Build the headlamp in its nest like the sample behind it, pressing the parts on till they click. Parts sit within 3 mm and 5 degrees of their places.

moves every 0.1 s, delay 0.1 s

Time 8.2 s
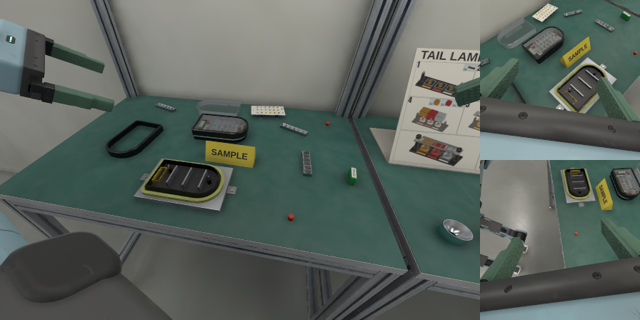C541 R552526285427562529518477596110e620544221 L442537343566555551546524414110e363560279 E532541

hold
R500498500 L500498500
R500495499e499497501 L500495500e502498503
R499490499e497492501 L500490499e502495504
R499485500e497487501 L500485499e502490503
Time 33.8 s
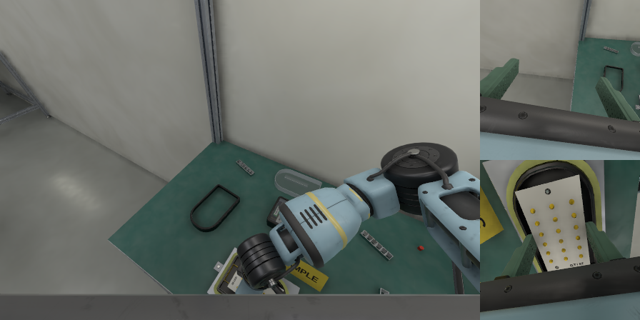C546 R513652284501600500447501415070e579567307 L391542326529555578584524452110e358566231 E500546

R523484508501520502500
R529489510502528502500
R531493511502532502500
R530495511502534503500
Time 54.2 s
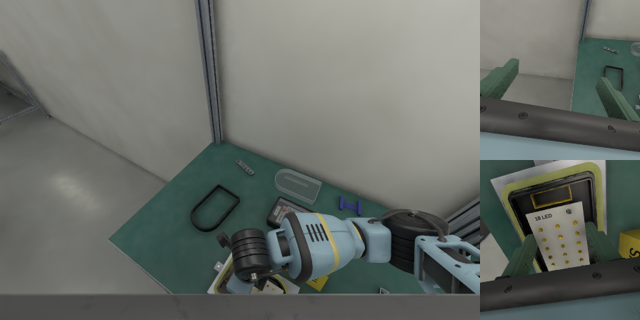C546 R507656287500600499552500585069e583597292 L391542326529555578584524452110e358566232 E500546

hold
R500501500500500500510
R500501500500500500503
hold
hold
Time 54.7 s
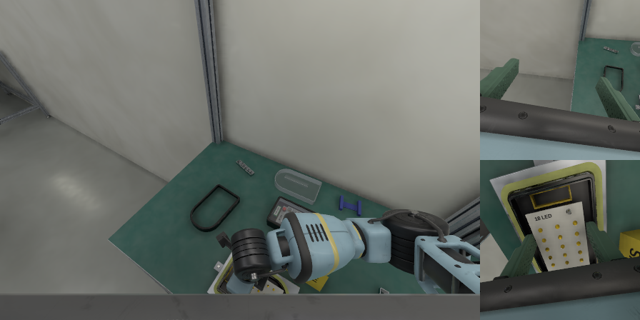C546 R507656287500600499552500585072e583597292 L391542326529555578584524452110e358566231 E500546

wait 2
R500488500
R503477501
R516476506501501501500
R531482511502503502500
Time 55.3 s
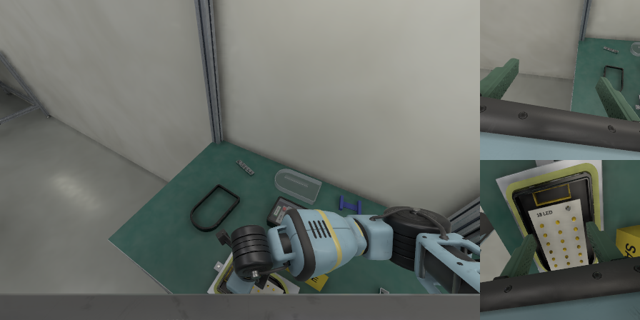C546 R508651287500600500552500585072e584595293 L391542326529555578584524452110e358566231 E500546

R543488515504504503500
R550491517505505505492
R552494518505506505500e560478475
R552497518505506505488e557476470
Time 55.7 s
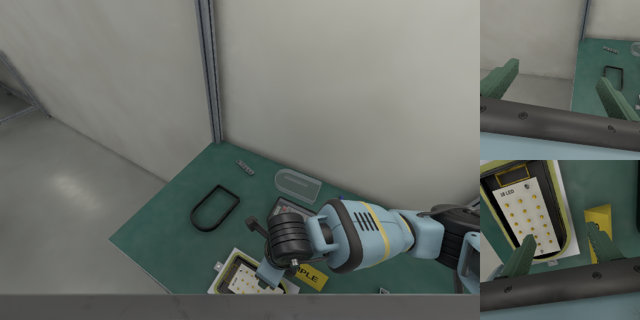C546 R525645293495600505557499582068e604589288 L391542326529555578584524452110e358566231 E500546

R552499519505505505500e553476464
R553500519505505505492e549476460
R552501518505505506500e542475458
R552502517505506506492e536474458
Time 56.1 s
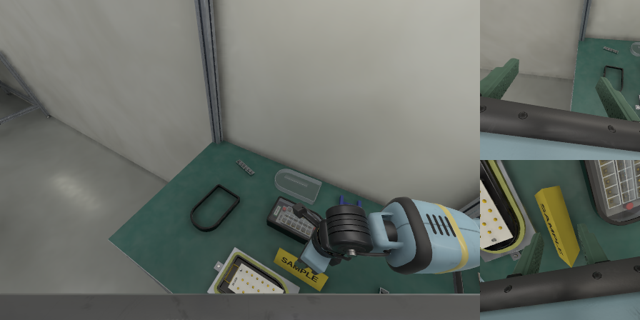C546 R551644302487598514565497576048e632575269 L391542326530555578584524452110e358566231 E500546

R553502519505506506500
R553504519505505505500
R552505518504505505500
R552506518504505506500
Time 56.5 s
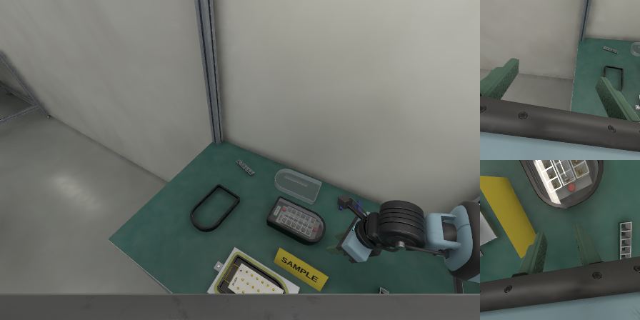C546 R571645309481596522570498571040e641567256 L391542326529555578584524452110e358566232 E500546

R550507517504504505500
R546509515503503504500
R536509512502502503500
R525508509
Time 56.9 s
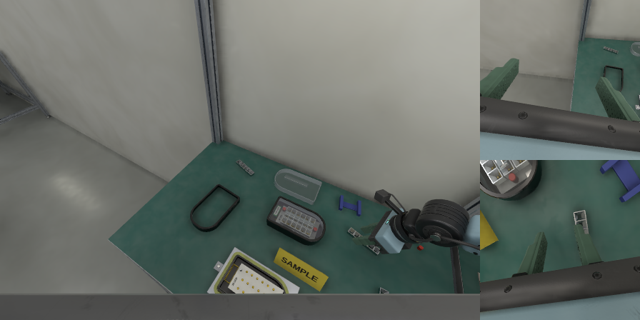C546 R592648316475593528574500567040e645561246 L391542326529555578584524452110e358566232 E500546

R512505504
R503501501
R500500500500501500500
hold
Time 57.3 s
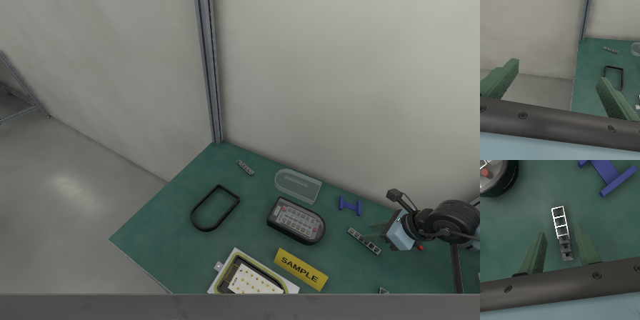C546 R599650318474592529575500566040e645560245 L391542326529555578584524452110e358566232 E500546

hold
R500508499
R500517499
R499521500
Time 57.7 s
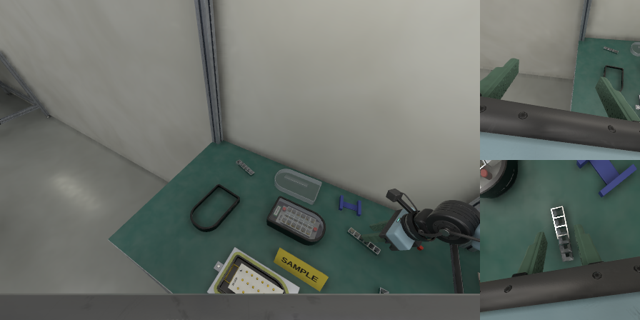C546 R599651318474592530576500566040e645561245 L391542326529555578584524452110e358566232 E500546

R499521500500499500500
R500519500
R500516500
R500510500
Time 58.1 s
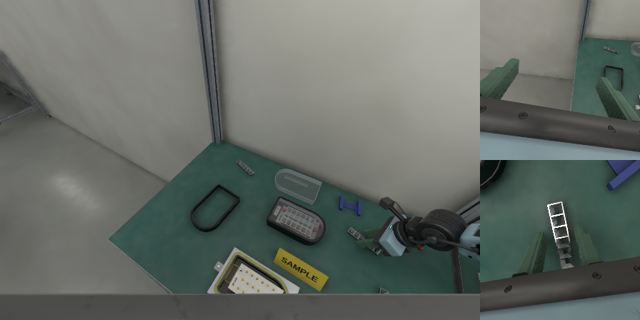C546 R599660318474592529575500566040e644565248 L391542326529555578584524452110e358566231 E500546

hold
hold
R500501500500500500460
hold
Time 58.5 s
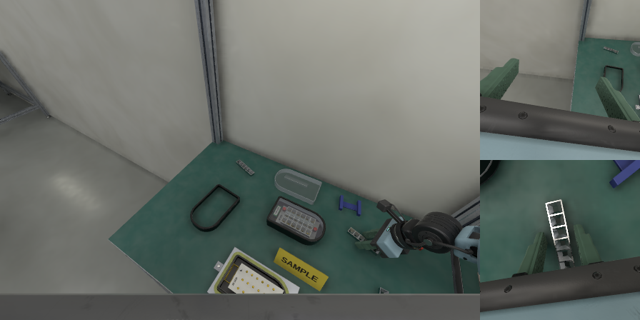C546 R599662318474592529575500566040e643566249 L391542326529555578584524452110e358566232 E500546

hold
hold
hold
hold
R499495500
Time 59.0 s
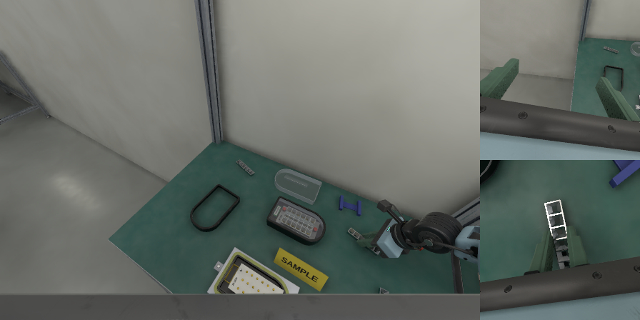C546 R599662318474592529575500566020e643566249 L391542326529555578584524452110e358566232 E500546

R500483500
R494473499
R483472494500499500500
R471475490500497500500
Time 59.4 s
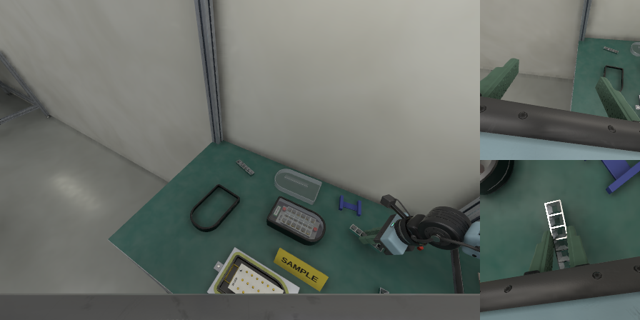C546 R596653317474592529575500567020e645562246 L391542326529555578584524452110e358566232 E500546

R461478487500496500500e500496504
R454483484500495500500
R450488483500494500500
R450491482499494500500
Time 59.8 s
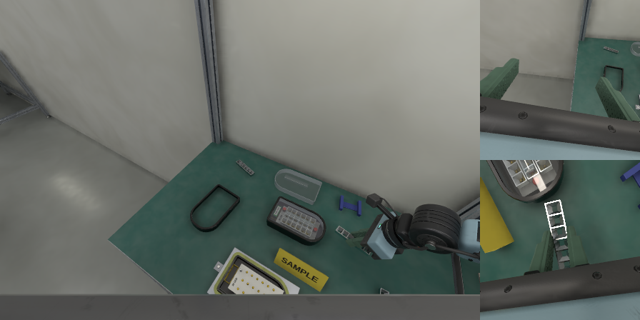C546 R577645310472592527570499572020e644563249 L391542326529555578584524452110e358566231 E500546

R450493483499494500500
R450495483500494500500
R450497482500494500500e483521526
R450499482500494500500e479523529
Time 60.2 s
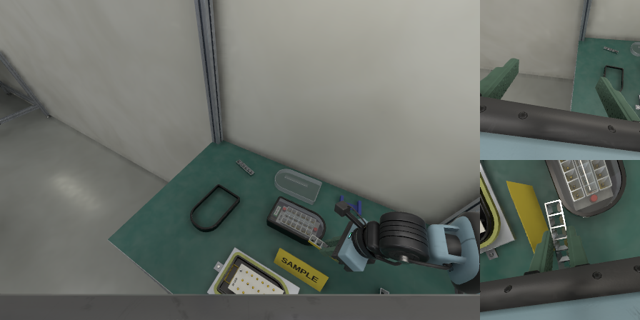C546 R558643303471592525564500577020e640569256 L391542326529555578584524452110e358566231 E500546

R450500483500494500500e475526530
R450502482499495501500e470530529
R450502482499495501500e466530528
R451505483500495500500e462529526
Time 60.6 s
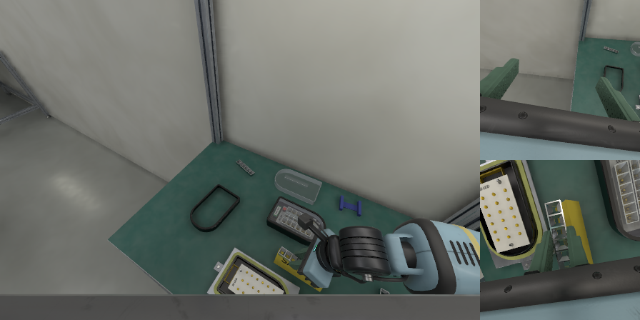C546 R536643296468592522557500582020e629581268 L391542326529555578584524452110e358566231 E500546

R455506484500496500500
R462507487500497500500
R473508490
R484506494500499500500
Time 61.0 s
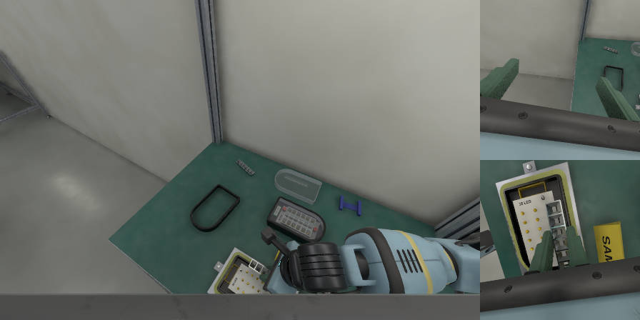C546 R517646290467592520552500585020e613593278 L391542326529555578584524452110e358566231 E500546

hold
R499500499
R500500500
hold
R500503500
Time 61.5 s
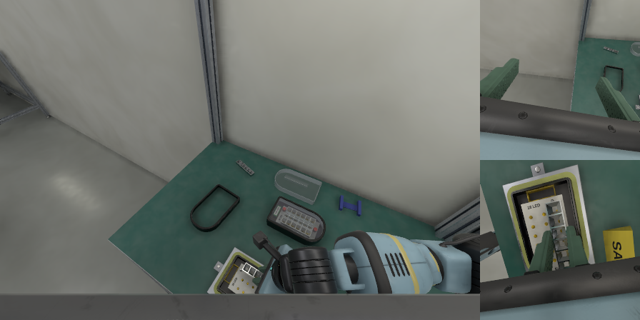C546 R515647289467592520552500585020e609596279 L391542326529555578584524452110e358566231 E500546

R501507500
R502510500
R501510501501500500500
R500510500
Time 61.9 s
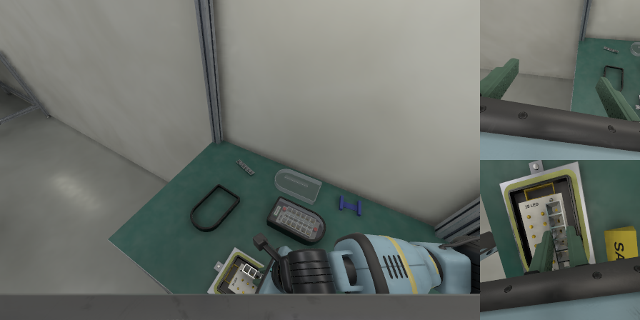C546 R515651289467592520552500585020e609597277 L391542326529555578584524452110e358566231 E500546

R500512499
R500514500
R500514500
R500515500
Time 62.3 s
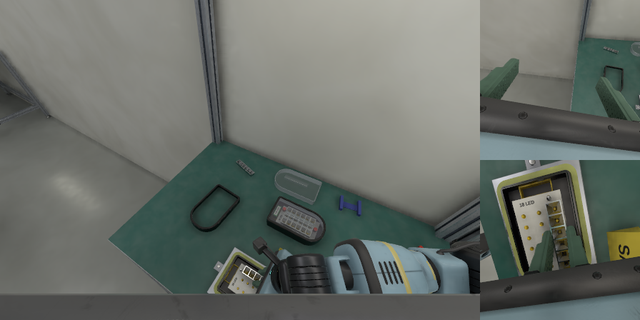C546 R515654289467592520552500585020e609598276 L391542326529555578584524452110e358566232 E500546

R501516500
R501512500
R501504500e499499503
R501501500
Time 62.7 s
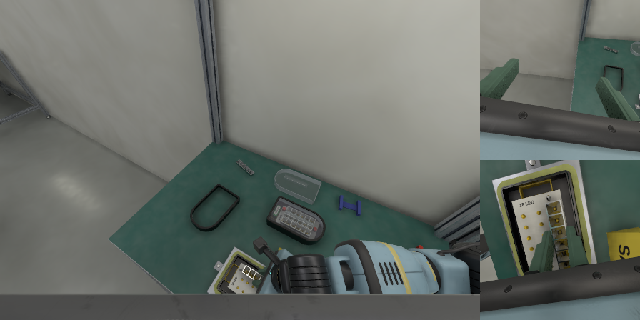C545 R515654289467592521552499586020e610598277 L391542326529555578584524452110e358567232 E500546

R500500500
hold
hold
hold
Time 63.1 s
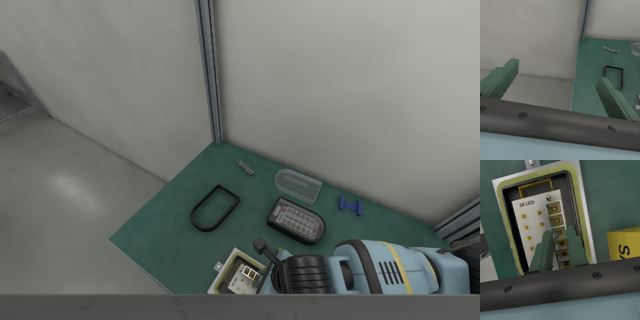C546 R515654289467592520552500585020e609598277 L391542326529555578584524452110e358566232 E500546

R500500500499500500510
R500500500500500500507
R501500500500500500500
hold
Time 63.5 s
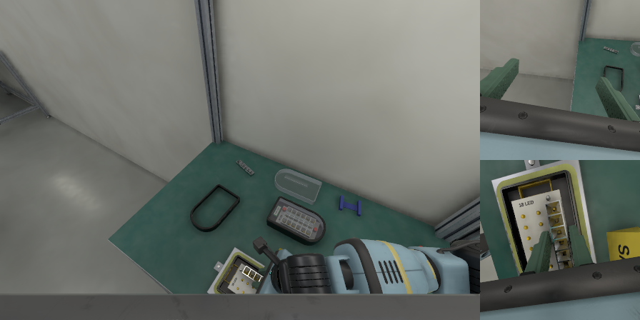C546 R515654289467592520552500585027e609598277 L391542326529555578584524452110e358566231 E500546

R500500500
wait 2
R500489500
R503478501
R517480504500502500500
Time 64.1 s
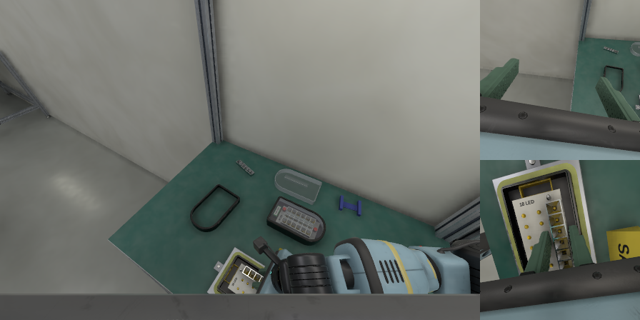C546 R515652289467592520552500585027e610597277 L391542326529555578584524452110e358566231 E500546

R532489507500503500500
R545494510500505500500
R551496511500506500500e542469475
R553498512500506500500e540466472
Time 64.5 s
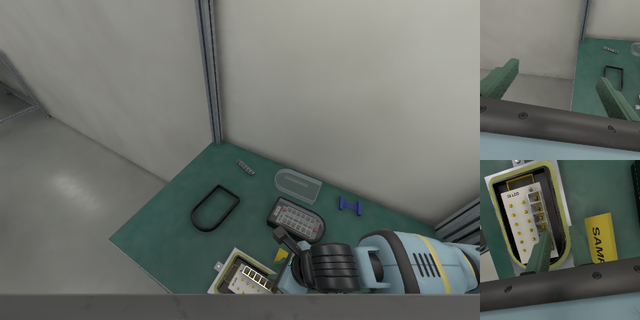C546 R530646292468592522557500582027e626586270 L391542326529555578584524452110e358566231 E500546

R552499512500506500500e536467468
R553500512500507500500e531468467
R553501512500507500503
R553502512500507500500
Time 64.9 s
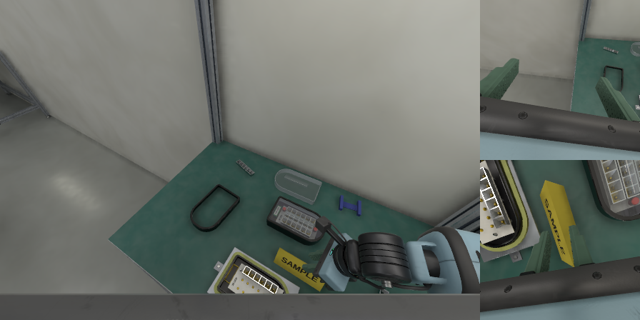C546 R554645297470592525565500576027e640571256 L391542326529555578584524452110e358566232 E500546

R553501513501507500500
R553502512500507500500
R553502512500507500500
R553502512500507500500
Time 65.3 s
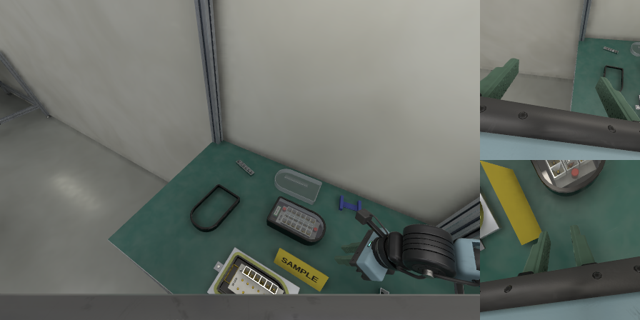C546 R577646302473592529572500569030e646560243 L391542326529555578584524452110e358566231 E500546

R553503512500506500500
R553503512501506500503
R553503512501507500500
R553503512500507500500
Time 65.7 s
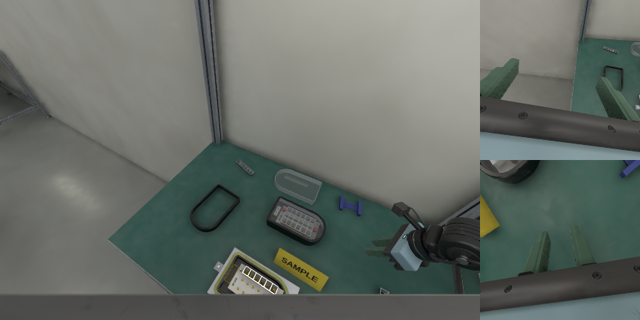C546 R597647307475592531578500563032e647555237 L391542326529555578584524452110e358566231 E500546

R553504511500506500500
R553504511500506500500
R552505511500505500500
R550505512500505500500
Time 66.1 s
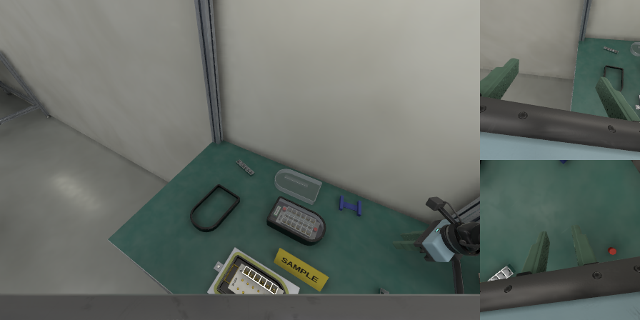C546 R620648312478592534584500554033e648552234 L391542326529555578584524452110e358566231 E500546

R545506510500504500500
R535505508
R524504505500501500500
R512502503
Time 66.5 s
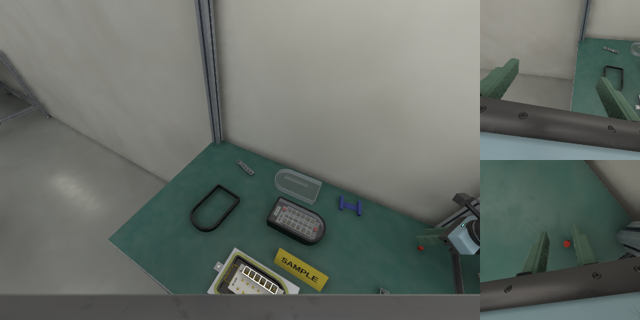C546 R640650316479591535587500550033e648554236 L391542326529555578584524452110e358566231 E500546

hold
hold
hold
hold
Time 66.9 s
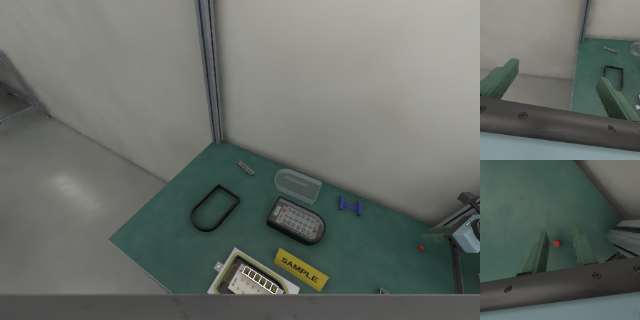C546 R643651317480591535587500549033e647555237 L391542326529555578584524452110e358566231 E500546

R497504491500501499500
R494509485
R496515488
R498521496
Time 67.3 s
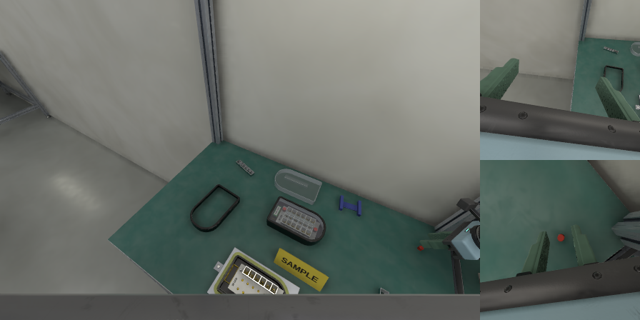C546 R641654313481592535587499549033e648554236 L391542326529555578584524452110e358566232 E500546

R499523499
R500520500
R500511500
hold
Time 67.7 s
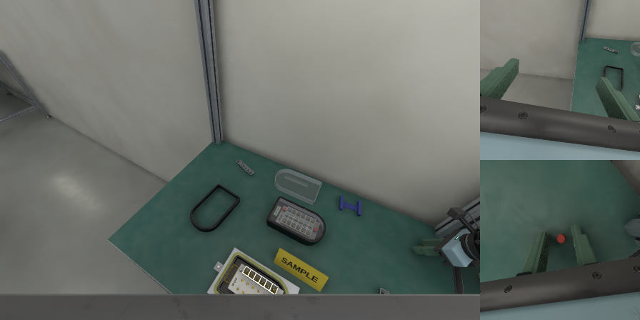C546 R641662313481592535587500549033e647558238 L391542326529555578584524452110e358566231 E500546

R500501500
hold
R500501500500500500467
hold
hold
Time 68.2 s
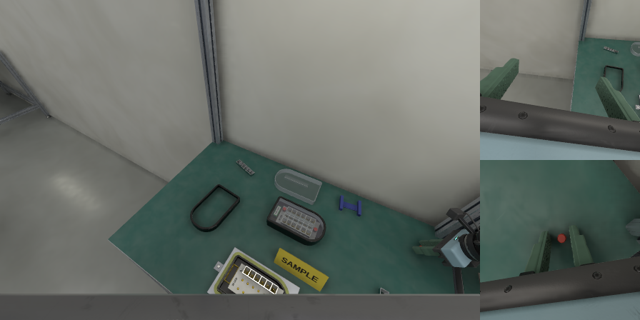C546 R641662313480592535587500549020e647559239 L391542326529555578584524452110e358566232 E500546

hold
R501499501
R501490501
R498478500
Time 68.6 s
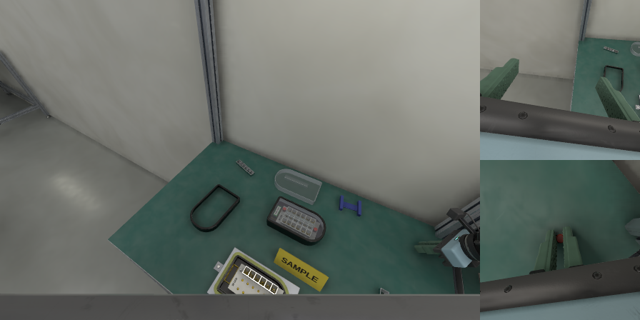C546 R641660313481592535587500549011e647558238 L391542326529555578584524452110e358566231 E500546

R486474498501499500500
R471476496500497500500
R459481495500496500500
R451484495500495500500
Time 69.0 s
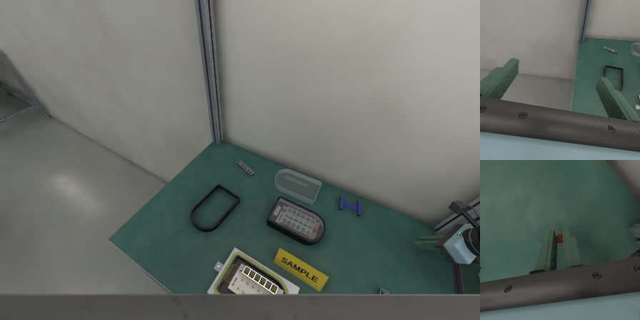C546 R633651312480591535586499551011e648553234 L391542326529555578584524452110e358566232 E500546

R447488494500494501500
R447491493500494501500
R446493493500494500500
R446494493500494500500
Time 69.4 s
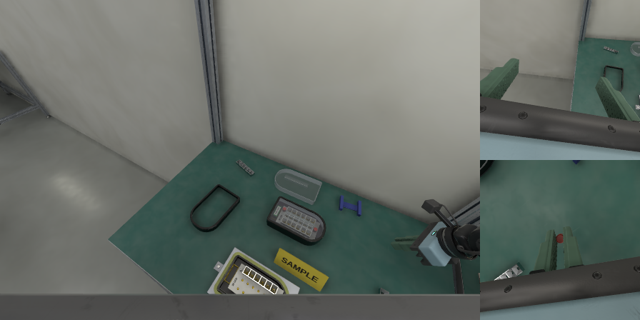C546 R610646309477591533581499558011e648551233 L391542326529555578584524452110e358566231 E500546

R447495493499494500500
R446496493499493500500
R446497493500493501500
R447498493500494501500
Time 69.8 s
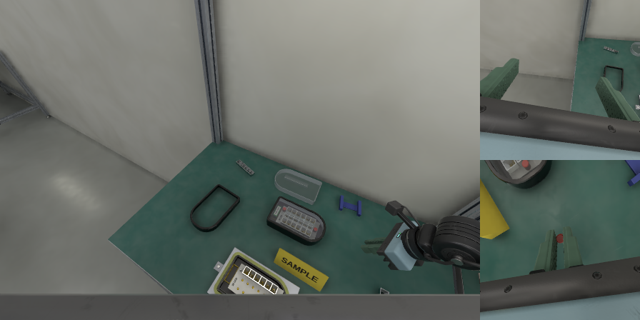C546 R586644306474592531575499566011e647557239 L391542326529555578584524452110e358566231 E500546

R447498493500494500500e490524526
R446498493500494500500e487526530
R446499493500494500500e483529531
R447500493500494500500
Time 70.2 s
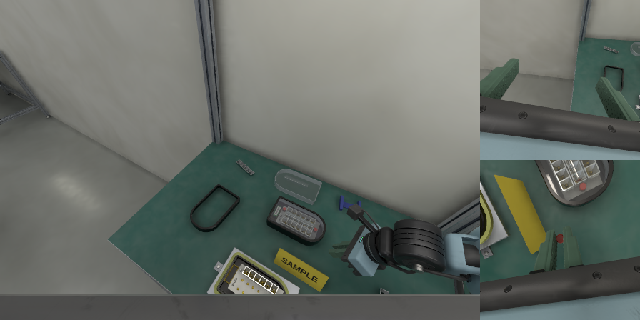C546 R560643302471592528568499573011e641571253 L391542326529555578584524452110e358566231 E500546

R447500493500494500500
R446502492499494500500
R446502493500494500500
R446502493500494500500e461529532
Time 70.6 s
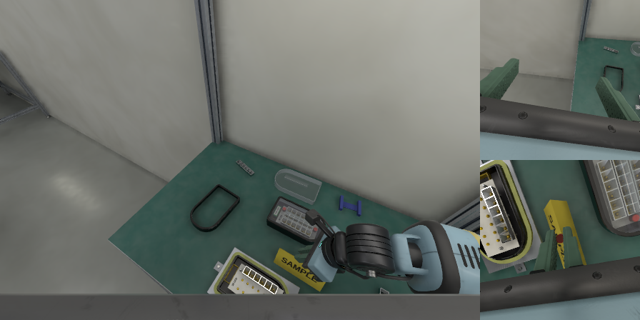C546 R539644300469592525562500579011e631582263 L391542326529555578584524452110e358566231 E500546

R447503493500495500500e458526531
R447504493500495500500
R450506493500496500500
R454505494500496500500
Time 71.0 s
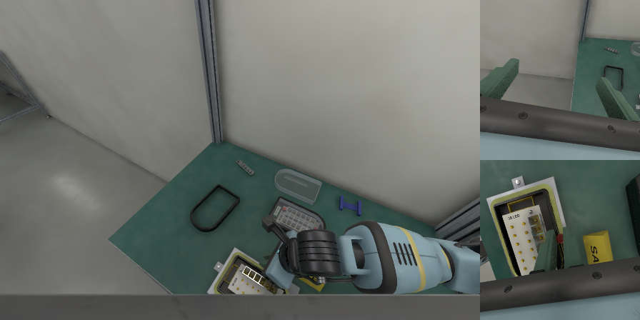C546 R516646297467592522555500583011e613595276 L391542326529555578584524452110e358566231 E500546

R464505495
R476505496
R488503498
hold
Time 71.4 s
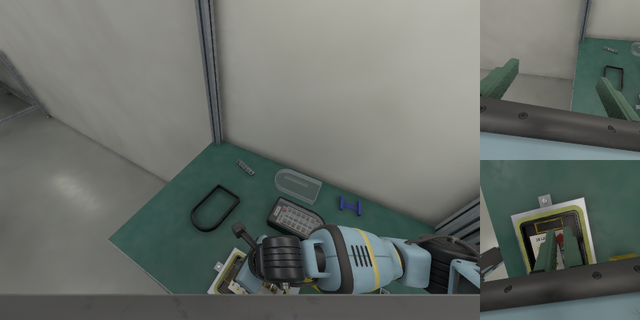C546 R502648295467592522553499585011e597602281 L391542326529555578584524452110e358566231 E500546

R500500500
hold
R500501500
R501507500500499501500
R501514501
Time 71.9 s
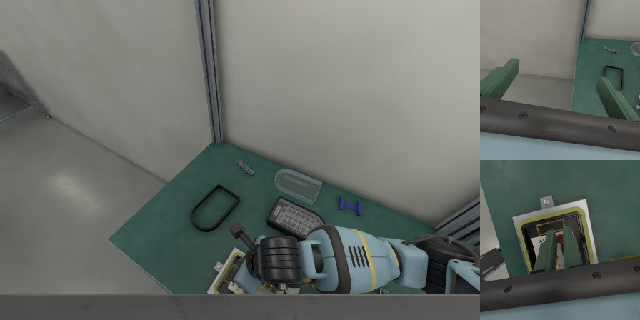C546 R502649295466592521553500585011e597603281 L391542326529555578584524452110e358566231 E500546

R501515501
R500512500
R500507500
hold
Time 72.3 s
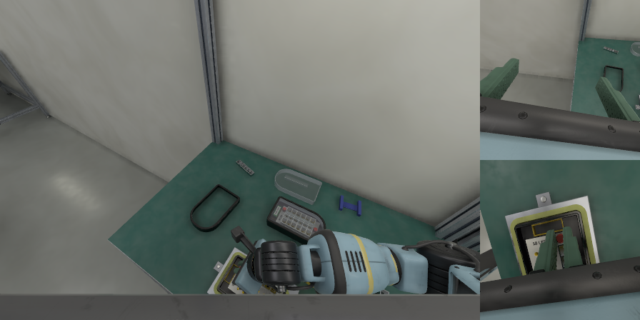C546 R502654295465591521552500585011e597604279 L391542326529555578584524452110e358566232 E500546

hold
R501506500499500499500e500498502
R501510500
R501513500
R501516500
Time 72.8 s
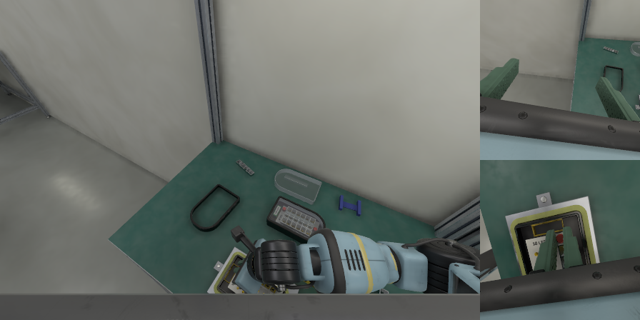C545 R502654296465591521552500585011e597603280 L391542326529555578584524452110e358566232 E500546

R501516500499500499500
R501514500
R501508500
R501502500
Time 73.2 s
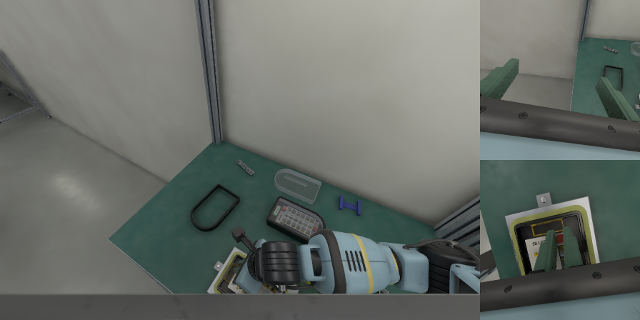C545 R502654296464591522552500585011e598604280 L391542326529555578584524452110e358567232 E500546

R501500500
hold
R500500500
hold
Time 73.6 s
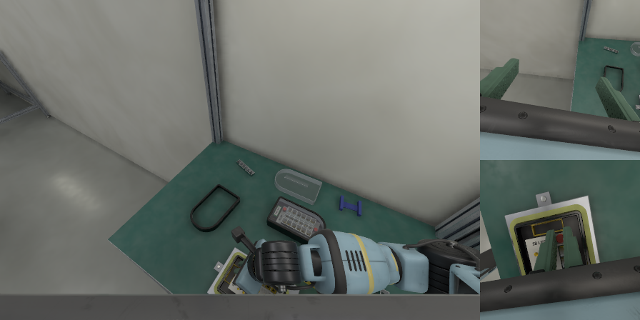C546 R502654295465591521552500585011e598603280 L391542326529555578584524452110e358566231 E500546

R500500500500500500510
R500500500500500500509
hold
hold
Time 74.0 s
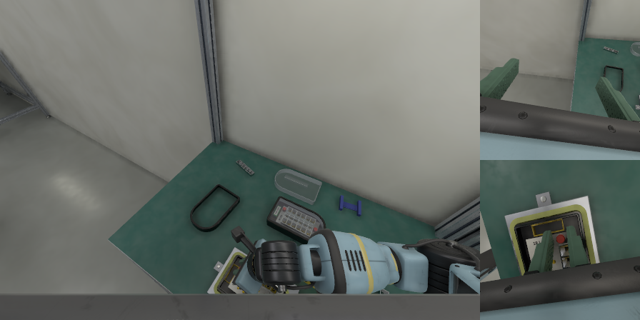C546 R502654295465591521552500585020e598603280 L391542326529555578584524452110e358566231 E500546

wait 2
R500493500
R500485500
R500478500
R500476499
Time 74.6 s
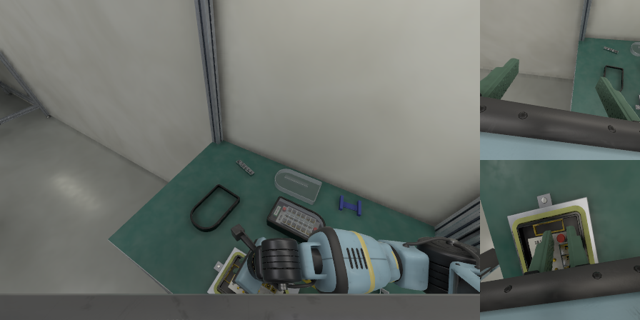C546 R502651295465591521552500585020e598603281 L391542326529555578584524452110e358566231 E500546

R500479499
R500485500
R500493500
R500497500
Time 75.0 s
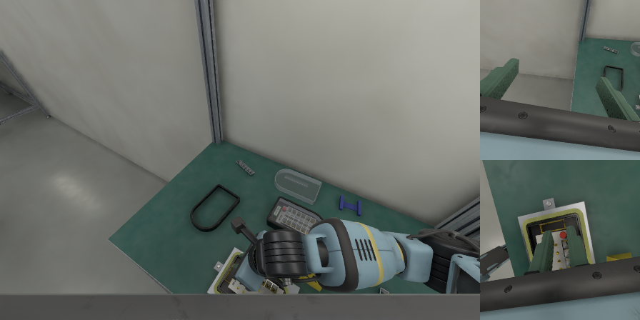C546 R502642295466591521552500585020e597600283 L391542326529555578584524452110e358566232 E500546

hold
hold
hold
B499501494
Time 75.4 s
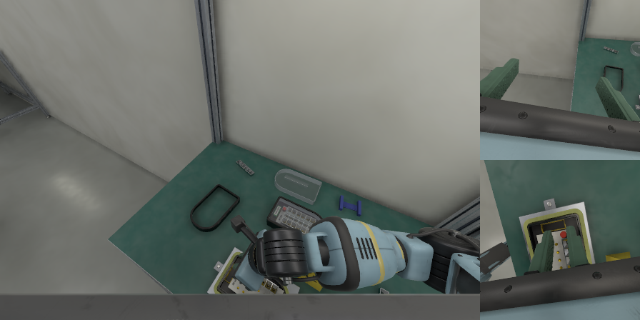C546 R502641295465591521552500585020e597600283 L391542326529555578584524452110e358566231 E500546

B498503484
B498505472
B497507462
B495509452
